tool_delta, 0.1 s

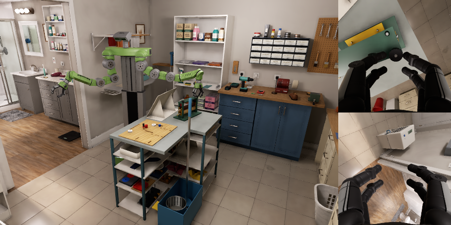R -1138 630 2170, -56 70 -44, -55 -71 -44, 53, tips 19 -34 146, 18 35 146, -18 35 146, -18 -34 146. L 317 689 2342, -1 100 0, 91 1 42, 33, tips 19 24 147, 18 -25 147, -18 -24 147, -18 25 147. Base. Camera 896, 0 35 94, 100 -1 0

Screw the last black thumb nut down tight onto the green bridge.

R500500500500500500501t500500500i500500500m500500500r500500500 L503509500499499439500t500500500i500499500m500500500r500500500 B500500500
